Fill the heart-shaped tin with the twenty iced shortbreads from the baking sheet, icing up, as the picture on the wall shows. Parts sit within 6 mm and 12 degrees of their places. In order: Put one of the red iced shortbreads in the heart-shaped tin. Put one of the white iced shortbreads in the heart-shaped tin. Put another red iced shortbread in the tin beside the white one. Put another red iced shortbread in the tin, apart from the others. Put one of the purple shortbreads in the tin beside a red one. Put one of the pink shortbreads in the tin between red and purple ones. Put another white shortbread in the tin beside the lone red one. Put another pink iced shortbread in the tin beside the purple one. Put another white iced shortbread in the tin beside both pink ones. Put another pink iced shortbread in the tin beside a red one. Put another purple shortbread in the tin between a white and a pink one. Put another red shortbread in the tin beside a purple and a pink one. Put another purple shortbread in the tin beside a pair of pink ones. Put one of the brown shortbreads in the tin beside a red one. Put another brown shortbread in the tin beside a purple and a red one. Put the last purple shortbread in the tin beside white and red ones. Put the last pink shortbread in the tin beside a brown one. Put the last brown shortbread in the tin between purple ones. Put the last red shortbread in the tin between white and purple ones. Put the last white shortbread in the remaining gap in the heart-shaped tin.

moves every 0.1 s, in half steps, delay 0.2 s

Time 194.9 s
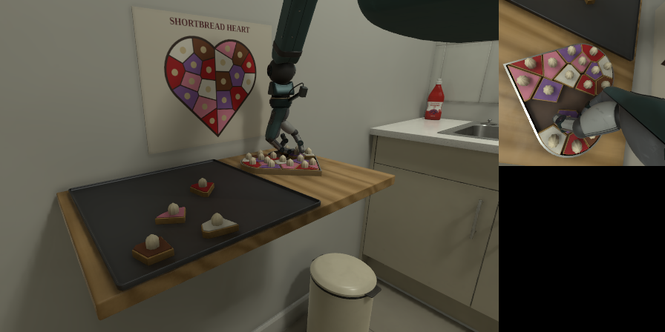C518 R533556456559580513422560482000t556529618i520543618m505540564e541428405

R500472500
R499468498
R491472489
R483482475
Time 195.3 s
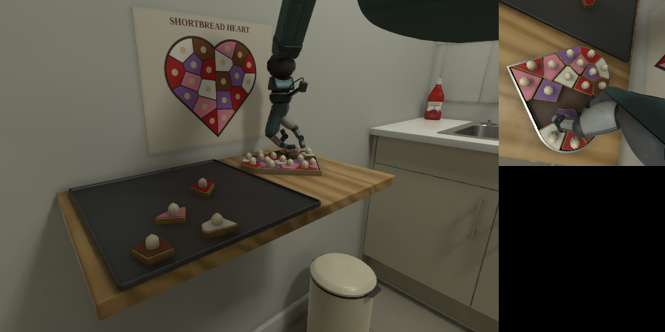C518 R533553457559580513422560482000t557528618i520543618m505540564e541425404

R469488458500498500500
R457492442500496500500
R445496424500494500500
R439498416
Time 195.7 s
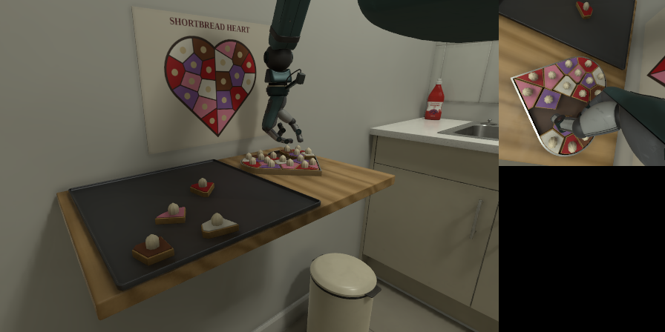C518 R530548452559580514422560481000t558528618i520543618m505540564e539419402

R435500411500496500500
R435500411500494500500
R437500413500494500500
R437500413500494500500
